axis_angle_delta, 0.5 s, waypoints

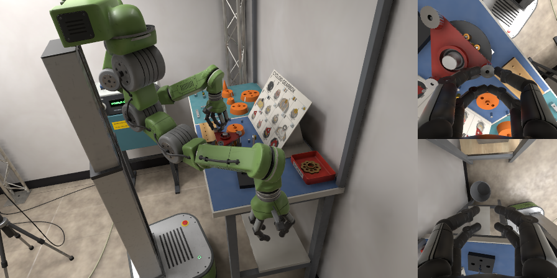R 286 -576 131, 10 -2 -99, -97 24 -10, 25, tips 18 -20 146, 18 21 147, -18 21 147, -18 -20 147. L 391 23 120, 0 0 -100, -50 87 0, 20, tips 19 18 146, 18 -18 146, -18 -6 142, -18 7 143. Base. Camera 9 -951 759, 27 79 -56, 92 -38 -11

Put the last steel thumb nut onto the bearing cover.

right position: 0.0 0.0 0.0; rotation: -1.00 -0.02 -0.03 0.1; index: 0.0 0.0 0.0; middle: 0.0 0.0 0.0; ring: 0.0 0.0 0.0
left position: 0.2 -1.1 0.0; rotation: -0.01 -0.01 -1.00 36.3; gripper: 0.5; thumb: 0.0 -1.1 -0.4; index: 0.0 1.5 -0.6; middle: 0.0 0.4 -0.2; ring: 0.0 -0.4 -0.1
base: 0.0 0.0 0.0
